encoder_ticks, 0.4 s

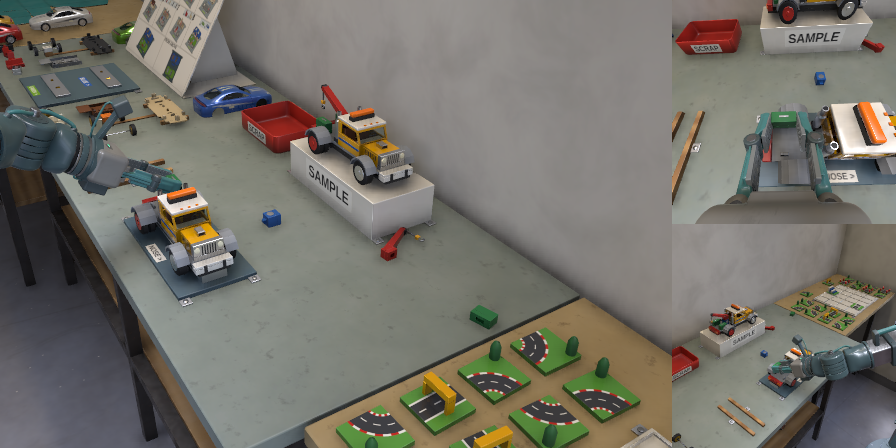R joints 26 69 39 39 -65 -43 87, 556 -404 81, 25 -81 -53, -96 -29 0, 31. Torso joints 708. Base. Camera -474 -401 620, 82 -23 -53, -26 -96 1
2344,2829,39,39,1307,1558,3042,31,708,0,0,2048

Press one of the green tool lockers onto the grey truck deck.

2345,2818,41,40,1301,1563,3054,0,708,0,0,2048
